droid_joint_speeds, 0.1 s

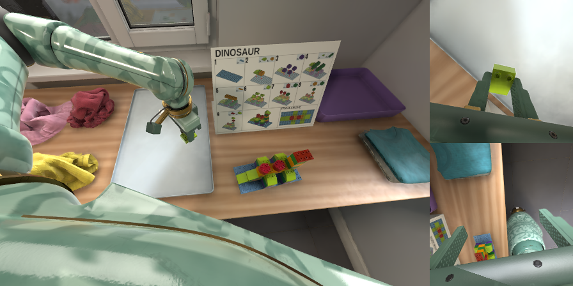R joints 164 77 -125 96 -137 150 -166, 417 -488 356, 0 0 -100, -85 -53 0, 110. L joints 108 49 -108 132 111 -93 80, 389 186 108, 0 1 -100, 51 86 1, 31. Torso joints 232. Base. Camera 175 20 508, 46 15 -87, 31 -95 0

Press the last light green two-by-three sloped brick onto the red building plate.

[0.00, 0.00, 0.00, 0.00, 0.00, 0.00, 0.00, 0.00, 0.08, -0.84, 0.15, -0.48, 0.31, -0.06, -0.06, 0.81, 0.000, 0.000, 0.000, 0.00]
